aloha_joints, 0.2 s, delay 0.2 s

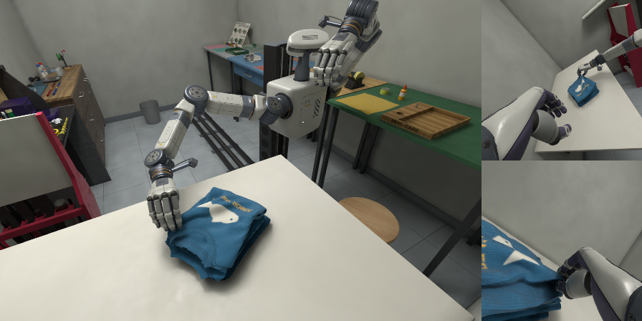R joints 52 120 -81 73 41 32 68, 344 -825 877, 68 -22 -70, 66 -21 72, 1, tips 14 36 125, 22 52 126, 4 51 127, -12 46 122, -28 49 109. L joints 148 -14 -101 53 -19 55 165, 370 -306 1143, 5 -25 -97, -13 96 -25, 22, tips 15 -28 124, 21 -66 125, 4 -65 125, -13 -67 121, -28 -68 109. Torso joints 429. Base. Camera 777 -917 1362, -66 48 -58, 61 79 -5
[2.582, -0.239, -1.754, 0.919, -0.327, 0.960, 2.875, 0.23, 0.015, -0.028, 0.124, 0.021, -0.066, 0.125, 0.004, -0.065, 0.125, -0.013, -0.067, 0.121, -0.028, -0.068, 0.109, 0.909, 2.098, -1.422, 1.283, 0.713, 0.564, 1.183, 0.01, 0.014, 0.036, 0.125, 0.022, 0.052, 0.126, 0.004, 0.051, 0.127, -0.012, 0.046, 0.122, -0.028, 0.049, 0.109, 0.429, 0.000, 0.000, 0.000]

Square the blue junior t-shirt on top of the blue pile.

[2.582, -0.239, -1.755, 0.918, -0.327, 0.960, 2.875, 0.24, 0.015, -0.027, 0.124, 0.021, -0.066, 0.126, 0.004, -0.066, 0.125, -0.013, -0.067, 0.121, -0.028, -0.067, 0.109, 0.880, 2.079, -1.411, 1.240, 0.693, 0.618, 1.214, 0.03, 0.015, 0.036, 0.124, 0.021, 0.058, 0.126, 0.004, 0.059, 0.126, -0.012, 0.057, 0.122, -0.028, 0.064, 0.110, 0.429, 0.000, 0.000, 0.000]
